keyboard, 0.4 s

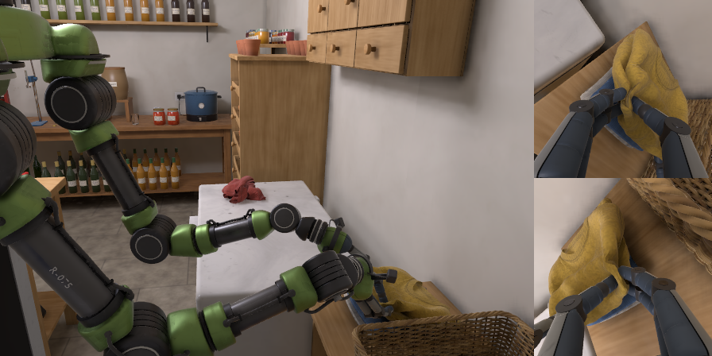R 265 546 717, 59 78 19, -27 42 -87, 0, tips 0 -12 145, 12 2 147, -12 5 147. L 240 543 848, 63 77 5, 66 -51 -55, 1, tips 0 15 146, 12 -3 147, -12 -4 147. Base. Camera 1484, 0 32 95, 100 -1 0

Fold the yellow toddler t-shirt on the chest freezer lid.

R> d9 r26 w1 k1 j3 L> d9 r26 w2 k1 j3 x1
